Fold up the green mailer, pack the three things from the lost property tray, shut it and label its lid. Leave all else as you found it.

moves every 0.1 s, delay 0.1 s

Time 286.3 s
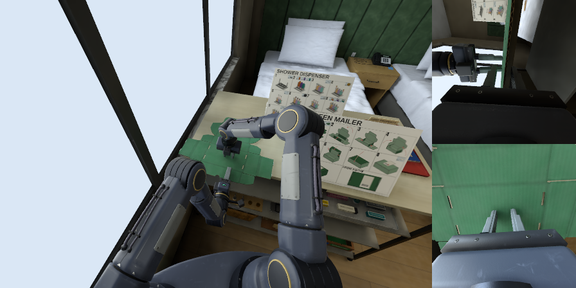C547 R516683396505598519596500471030e552579336 L515684375528500596500600500031e478609318 E488547

hold
hold
R499508490 L498499499
R498508486 L497499499
R497509482 L496499500
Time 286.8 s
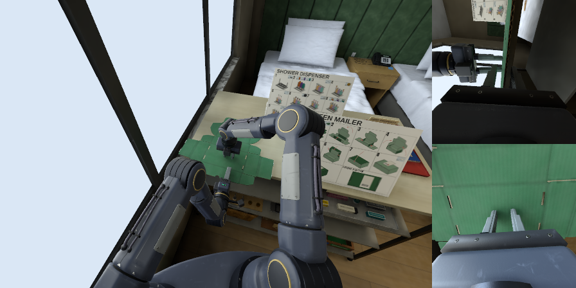C548 R516683395505598519596500471030e552578335 L515684375528500596500600500031e478609318 E488547

R497509481
R497509481 L498499499
R498509484e503503501
R499509488
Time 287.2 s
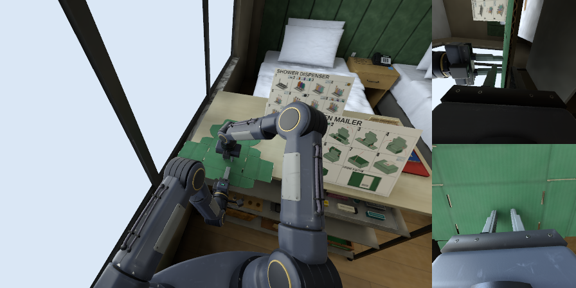C547 R515683390505598519596500472030e552576334 L514684375528500596500600500031e478608318 E488547

hold
hold
hold
L501499502500503500500
L501499505500506500470
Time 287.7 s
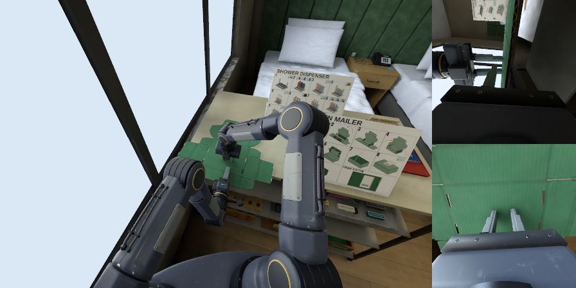C548 R515683390505598519596500472030e552576334 L514684375528500596500600500031e477608318 E488547

L500500504
hold
hold
hold
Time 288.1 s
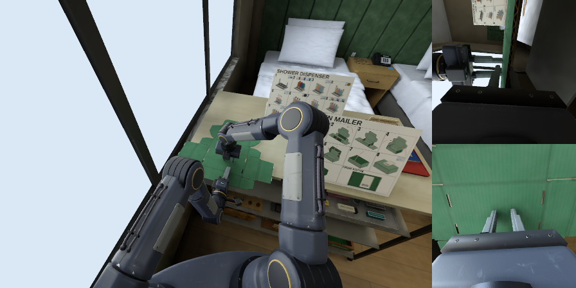C547 R515683390505598519596500472030e553576334 L515684377533501594500600500010e477608319 E488547

hold
R500507493
R500498493
R501488494498500501470
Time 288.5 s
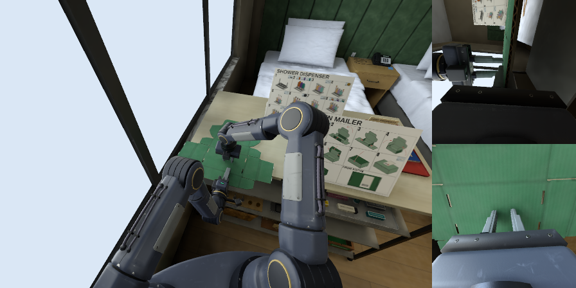C547 R515683389505598518596500472030e553576334 L515684377533500594500600500003e477608318 E488547

R510482504501499508500 L499499500
R521482511503499514500 L499498498
R527483512504501517500 L500496495500501500500
R527481510504502518500 L499493493501503500500
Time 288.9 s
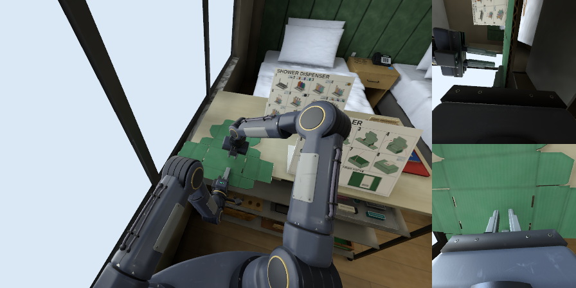C548 R521676391491598520595514472013e562573330 L515684376533501594500600499003e476608318 E488547

R526478506505502518500 L497490491501504500500
R526475502505503517500 L496487489501504499500
R527473499505504517500 L496485486501504499500
R527473496505504517500 L496484485500505500500
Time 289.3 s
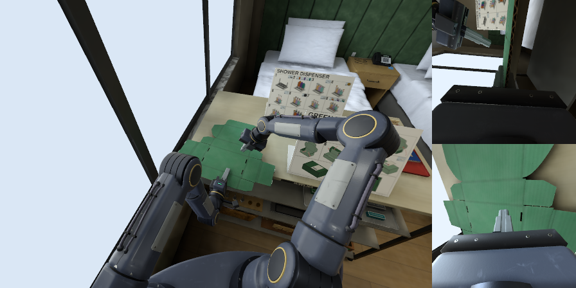C548 R534665394464589529585544470000e588573317 L513678372540500592500600500003e475602318 E488547

R530472492506505517500e545509464 L496482484500506500500
R531472489507505517500e544511460 L496481483501507500500
R532476486507506517500e541515458 L495481482501507500500
R532481483506506516500e539521457 L495481482501507500500
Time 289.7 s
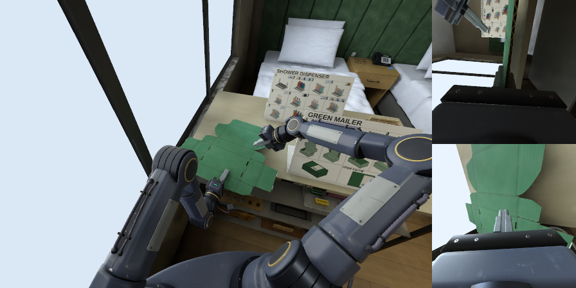C548 R546655390448576539571564470000e602576304 L512672366548500588500600500003e473595317 E488547

R532486479507506516500e538528453 L495480482501507500500
R532490478508505516500e534533452 L495480483501506499500
R533492477508505517500 L495481483500506499500
R533494476508505517500 L495482484500506500500e489483496
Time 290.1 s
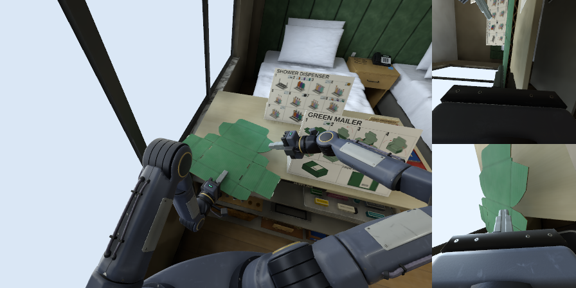C548 R561649382435556551550582473000e618586284 L510663358556500583500600500003e471587315 E488547

R529498477509505515500 L496484486501506500500e491485496
R526503480509504515500 L496486487501505500500
R519511484510503515500 L497487488501505500500
R510518489510503515500 L497489491500504499500
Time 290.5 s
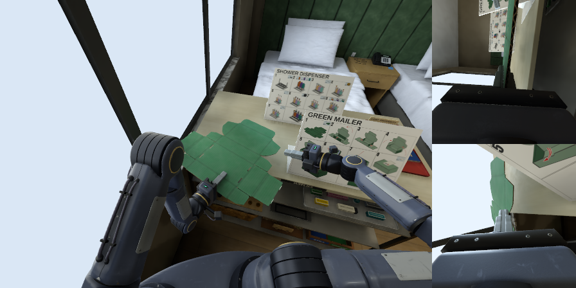C547 R574650372428529563525596484000e627613260 L508656352564500577500600500003e466578312 E488547

R500523496510502515500 L498493494500502499500
R492522504510500514500 L498495496501501500500
R483515513509499514500
R477506519508499512500
